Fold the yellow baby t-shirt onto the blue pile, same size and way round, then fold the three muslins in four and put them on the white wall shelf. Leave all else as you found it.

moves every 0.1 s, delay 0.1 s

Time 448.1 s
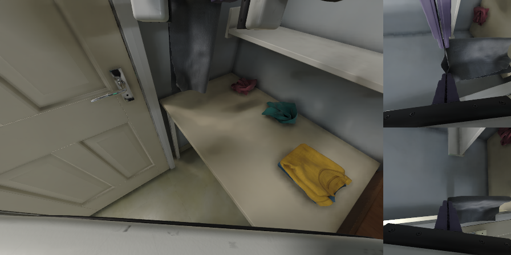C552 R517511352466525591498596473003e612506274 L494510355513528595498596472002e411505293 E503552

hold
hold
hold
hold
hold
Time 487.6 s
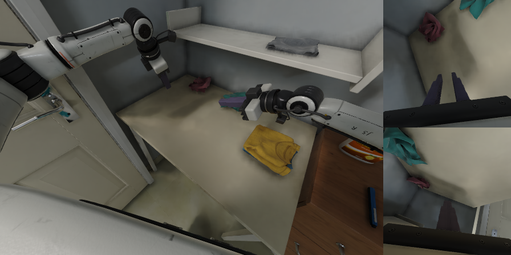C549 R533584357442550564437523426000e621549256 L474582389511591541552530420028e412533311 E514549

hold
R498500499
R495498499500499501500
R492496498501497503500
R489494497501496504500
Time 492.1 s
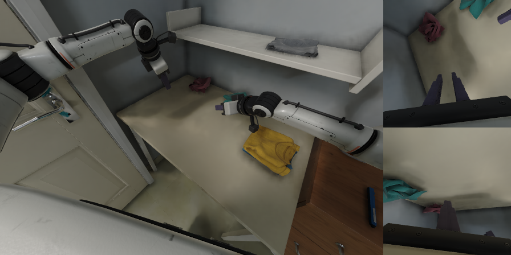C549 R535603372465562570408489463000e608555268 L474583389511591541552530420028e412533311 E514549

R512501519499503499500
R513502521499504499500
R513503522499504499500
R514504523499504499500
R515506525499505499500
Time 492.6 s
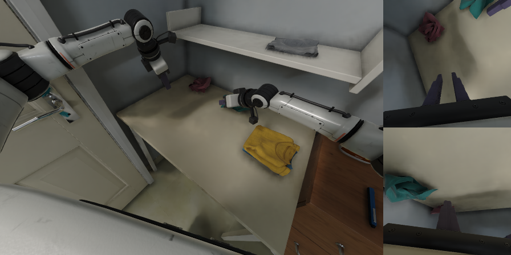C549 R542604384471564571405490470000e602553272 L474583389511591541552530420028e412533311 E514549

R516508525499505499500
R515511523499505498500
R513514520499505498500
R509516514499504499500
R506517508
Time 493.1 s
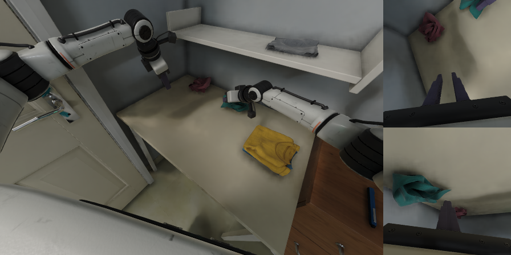C549 R549610396479567572403492478000e592554278 L474583389511591541552530420028e412533311 E514549

R503517504500501499500
R501518503
R500513502
R501506500
hold
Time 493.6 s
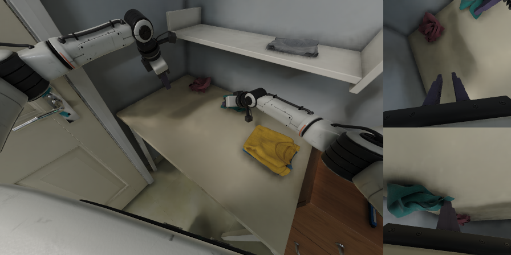C549 R551619398480567572402493480000e586558279 L474583389511591541552530420028e412533311 E514549

R500500500
hold
R500502501
R500504501
R499505501
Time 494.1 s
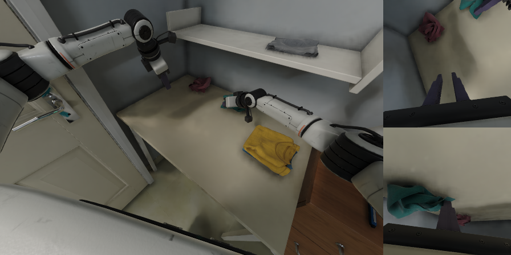C549 R551619398480567572402493480000e585559280 L474583389511591541552530420028e412533311 E514549

R499505502500500501500
R499504502
R499505501
R499505499
R497505497
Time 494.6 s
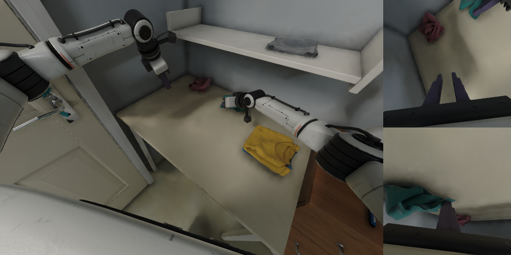C549 R550620400480566572402492480000e583560280 L474583389511591541552530420028e412533311 E514549

R495506496498500499500
R493506495
R492506494
R492507494498499500500
R490507492
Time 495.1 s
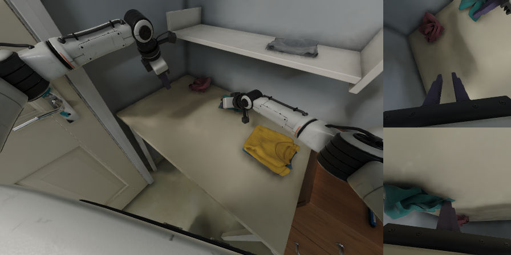C549 R547620398480567572402493480000e584559280 L474583389511591541552530420028e412533311 E514549

R488508490497499499500
R488509488497498499500
R486509486496498499500
R485511484
R483512481496498499500
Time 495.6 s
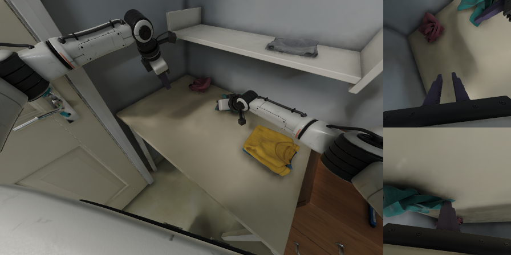C549 R541620393480568570403494478000e586559280 L474583389511591541552530420028e412533311 E514549

R482513478495498499500
R482515476495498499500
R482517474494498498500
R482519472494498498500
R484521468493497498500
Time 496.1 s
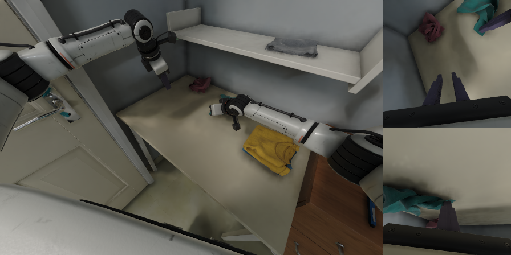C549 R531620383479571568403496474000e589559279 L474583389511590541552530420028e412533311 E514549

R487523465492497498500
R489525462492497498500
R492528460492498498500
R493530459491498498500
R494532458490497497500
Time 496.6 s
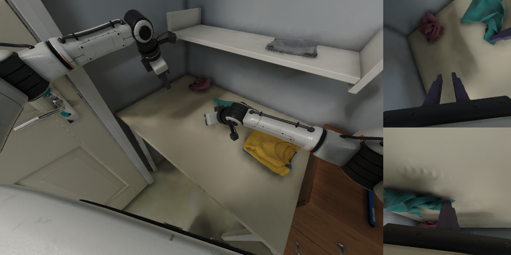C549 R525620370478573565405498470000e595560276 L474583389511590541552530420028e412533311 E514549

R496535458489497497500
R497537458489498497500
R499538457489498496500
R500539457488498496500
R501540459487498496500
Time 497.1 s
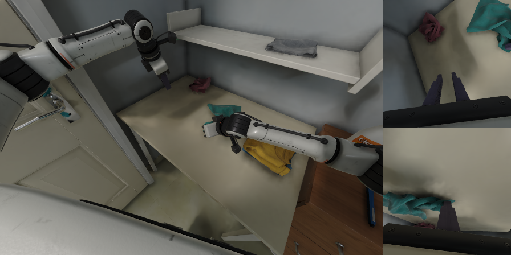C549 R522621354477575562406500465000e600560273 L474583389511590541552530420028e412533312 E514549

R502541460487498496500
R503541461
R504540462487499496500
R504540464
R505539467488499496500
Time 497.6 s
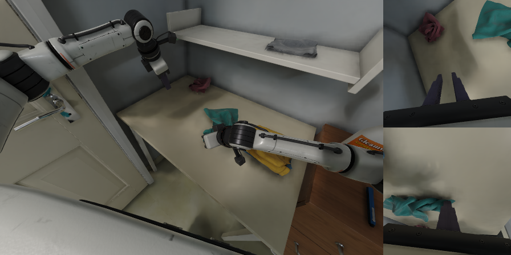C549 R520621341476577559407500462000e604560270 L474583389511590541552530420028e412533312 E514549

R505538469488499496500
R505537471488499496500
R506535473
R506534474488500497500
R506532476
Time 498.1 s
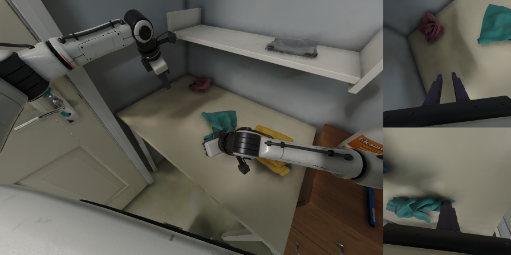C549 R521621332476579557408501460000e607560268 L474583389511590541552530420028e412533312 E514549

R506531478490500496500
R505530482
R505530485
hold
hold
R505528488
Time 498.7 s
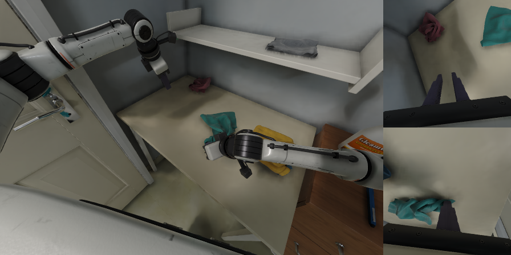C549 R521621328477580555408501460000e608560267 L474582389511590541552530420028e412533311 E514549

R505519489 L501503499
R504509490491501498500 L502504496
R504500493492503499500 L503504494499501501500
R504493497494505500510 L504504492498504502500
R505486499495507501506 L507504489497507502500
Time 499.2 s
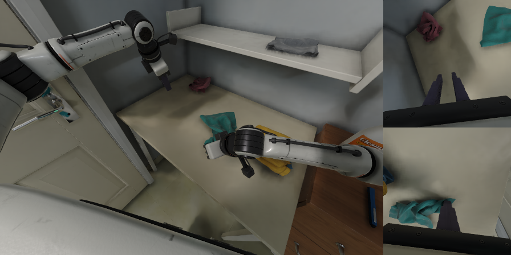C549 R522620325479585549407499463000e607557267 L475584386510591540551530419028e411533311 E514549

R508485498495509502508 L508505487497508502500
R511487496495511502500 L510506485497509503500
R515487496494511502500 L511506483496509503500
R518488495494512503500 L513506480496510503500
R520489494494513503504 L515507479496511503500
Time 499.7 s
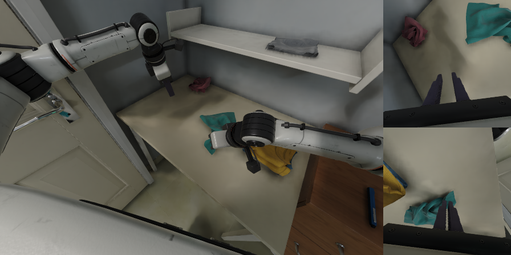C549 R528612323484589544402492482006e609553268 L480586378512594533535527410028e412534311 E514549

R520488495494513503500 L515508478495511504500
R519489496494513503500 L515508477495512504500
R518489497495515504500 L515508477496513504500
R517489498496516504505 L516509477497513503500
R518489500496517504500 L517509476498514503500
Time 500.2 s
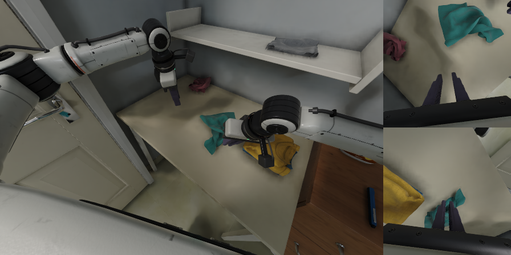C549 R539605321489592538402484510015e614550264 L488590365511597522511521403028e416534313 E514549

R518488501497517505503 L518509475498515503500
R518489501497517505500 L519510474497515503500
R518490501497517504503 L518511473497515504500
R517490501497518504500 L518511474497515504500e512500504
R516491501497518504500 L518510475497515503500e512500504
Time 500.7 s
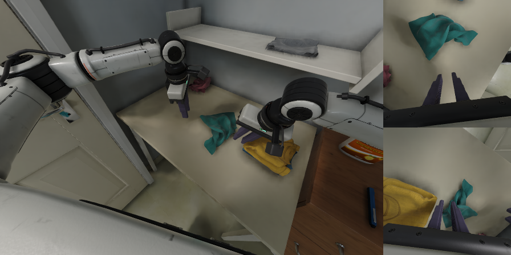C549 R549599321492593535413477543021e618548260 L498596351510598515481517403028e421536314 E514549

R515493501497518504500 L517510477498515503500e513502504
R514495502497517505504 L516511479498514503500
R512496502498516505500 L515510481498513503500
R511497501499516504500 L513510482498512503500
R510497501499516504500 L512509484498512502500
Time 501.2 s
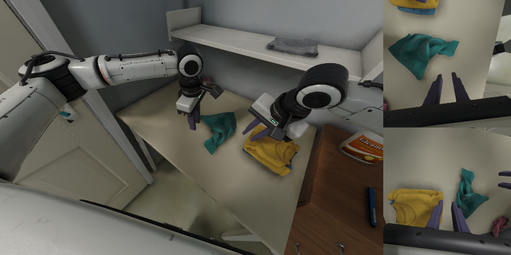C549 R556595322495594533434472570025e620547258 L507601339507599509455511411028e428537316 E514549

R509497502499515504500 L512509486499511501500
R508498501498515504500 L512509487499510501500
R508498501498514503503 L510509488499510501500
R507498501499513503500 L509508489499509501500
R506498501500512503500 L509508489499508502500
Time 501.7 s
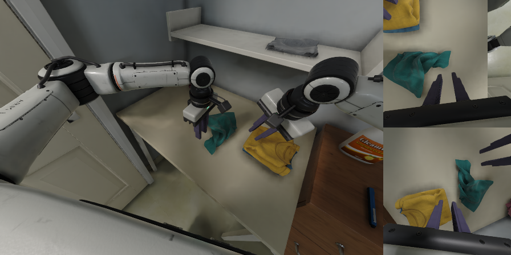C549 R561594322497595531459470586025e621547256 L514606331506600505437508422028e435540317 E514549

R506499501499512503500 L508508490499508502500
R505499502499511503500 L507508492499508501500
R503500502499510503500 L507507493499508501500
R504500501499510503500 L506506493499507501500
R504500501500510503503 L506506493499507501500
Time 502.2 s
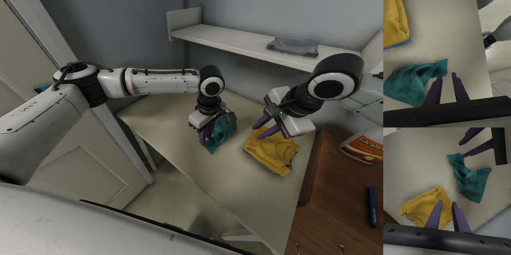C549 R564593323498595530481470593028e621547256 L518610326503600503426504433028e440542317 E514549

R503500501500509502500 L506506494500507501500
R502500500499506501500 L503504497500504500500
hold
hold
hold
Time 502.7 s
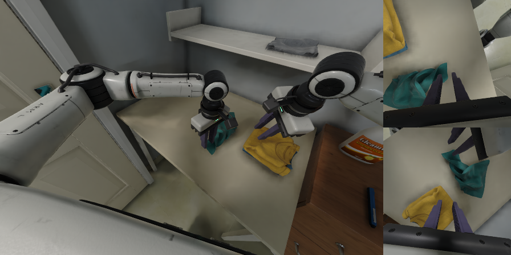C549 R565593323499596530493470595031e621548256 L520612324503600502421503439028e443543317 E514549

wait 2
L502500498500495500500
L503501497500490500500e503498500
L504501496500489500500
L504501496500488500503
L504502495500485500500
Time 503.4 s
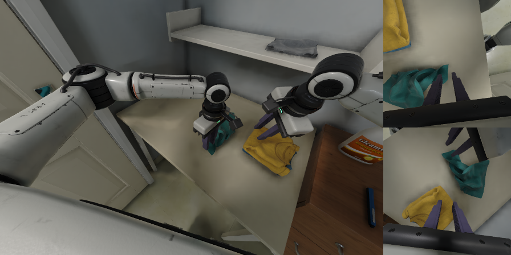C549 R565593323499595530492470595031e621548256 L521613323503600502430503428028e444543317 E514549

L505502495500483500500
L505503495500483500500
L504504496500483500500
L504505497500483500500
L503505497500483501500
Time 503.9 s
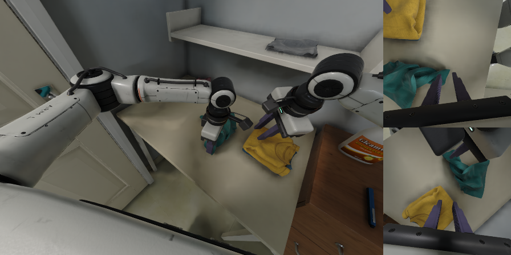C549 R565594323499596530492470595031e621548256 L523615320502600503457503410031e447545317 E514549

L503507497500485501500e505500500
Re501497500 L503509498500487500500
L502510499501488500500
L501510499501490500500
L500507499
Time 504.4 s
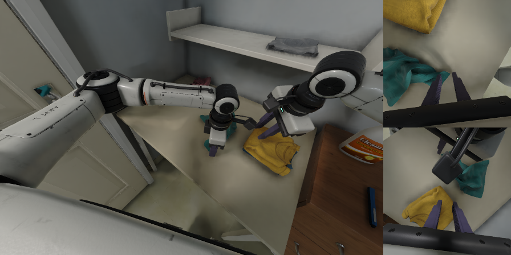C549 R565593323499595530492470595031e621546256 L525618319500600504481504402031e450546317 E514549

hold
R500500500 L500500500
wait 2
L501501502
L501503503
hold
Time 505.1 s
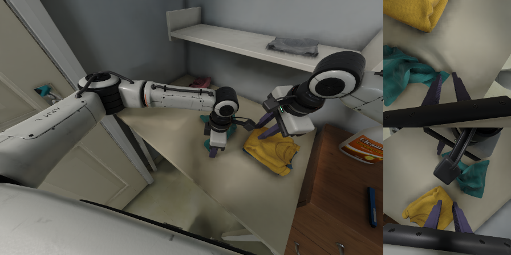C549 R565593323499596530492470595031e621546256 L525620319500600504485504401031e450547317 E514549

hold
L500501500
hold
hold
hold
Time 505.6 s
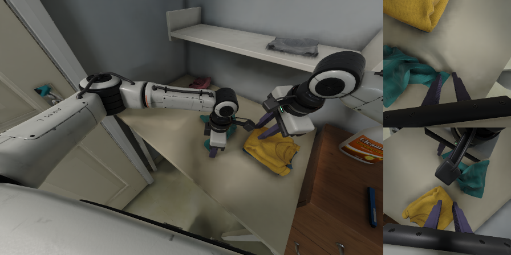C549 R565593323499595530492470595031e621546256 L525621320500600504485504401031e450547317 E514549

hold
L500501500
L500502500
L500502500
L500502500500499500495
hold
L500502500
